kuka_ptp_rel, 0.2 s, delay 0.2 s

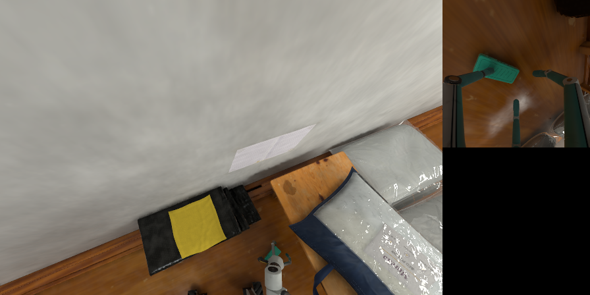R joints 24 40 -65 84 -18 -60 133, 400 -338 73, 29 -37 -89, 54 -70 46, 95, tips 0 -63 199, 43 25 200, -42 25 199. Torso joints 21. Base. Head -6 66. Camera 505 -12 1449, 40 -4 -91, -10 -99 0

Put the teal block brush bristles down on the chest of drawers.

PTP_REL {A1 0.99, A2 1.73, A3 -0.08, A4 1.90, A5 6.77, A6 2.08, A7 -3.96}
GRIP(87.7)
SET_thumb({thumb_x 0.0, thumb_y 9.7, thumb_z 0.0})
